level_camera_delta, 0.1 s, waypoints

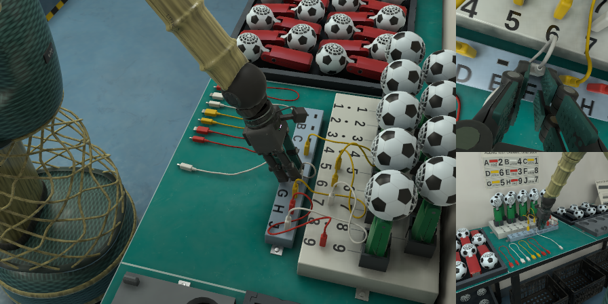R 89 829 727, 39 91 -11, -28 0 -96, 17. Camera 889, -4 73 69, 100 5 0

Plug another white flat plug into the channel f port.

R500498501500500500510
